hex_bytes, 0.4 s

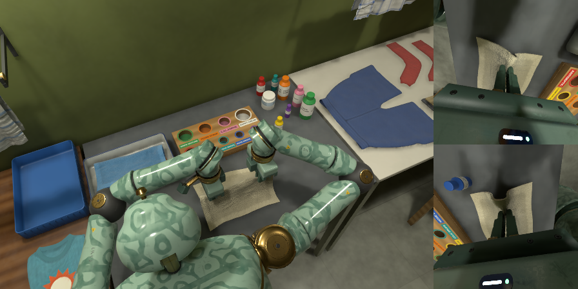R 103 893 541, 0 100 -1, 39 -1 -92, 5. L -53 892 479, 0 100 0, -39 0 92, 4. Base. Camera 967, -3 80 60, 100 4 0

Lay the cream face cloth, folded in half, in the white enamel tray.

6E57A15DE800800800F9491C8695E3800800800FB7800800800
